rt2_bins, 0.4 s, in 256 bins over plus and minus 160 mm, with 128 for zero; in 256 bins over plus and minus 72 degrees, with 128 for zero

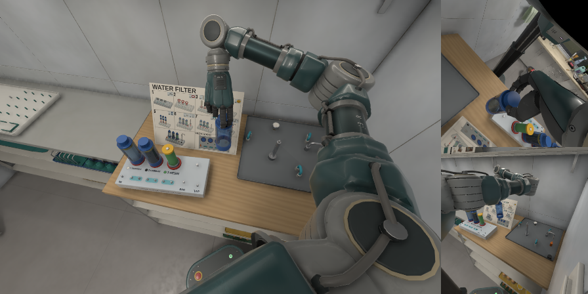R 453 -222 337, 1 0 -100, -92 38 -1, 32, tips 15 22 124, 24 69 125, 6 70 125, -10 43 56, -22 42 51. Base. Head -27 56. Camera 118 -37 738, 50 -25 -83, -45 -89 0

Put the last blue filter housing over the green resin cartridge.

0 159 197 130 128 128 133 208 128 128 128 128 128 128 128 128 128 128 128 128 128 128 128 128 128 128 128 128
